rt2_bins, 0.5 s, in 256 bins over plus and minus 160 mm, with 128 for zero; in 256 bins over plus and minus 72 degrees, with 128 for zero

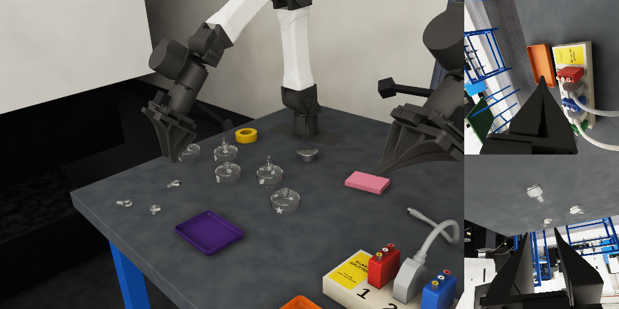R 445 -401 894, 61 -18 -77, 27 96 -1, 34. L 465 77 997, 62 -31 -72, -53 52 -68, 0. Camera 1016 305 1306, -66 -61 -43, -64 76 -9

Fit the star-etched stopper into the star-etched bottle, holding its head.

0 185 123 125 127 122 92 140 128 128 128 128 128 128 255
